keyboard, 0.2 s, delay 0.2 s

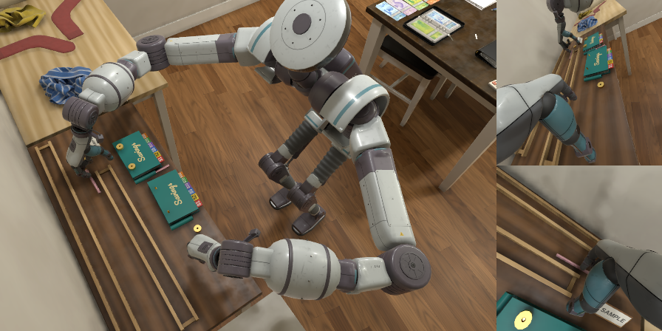R -533 1175 770, 28 94 19, -78 34 -53, 54, tips 22 7 153, 21 109 155, 9 54 93. L -109 1130 403, 0 100 -1, 86 0 -51, 83, tips 21 14 152, 21 -124 154, 9 -54 93. Camera 1218, 1 83 55, 100 -1 0

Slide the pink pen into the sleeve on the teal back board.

R> a10 r1 w15 L> x1
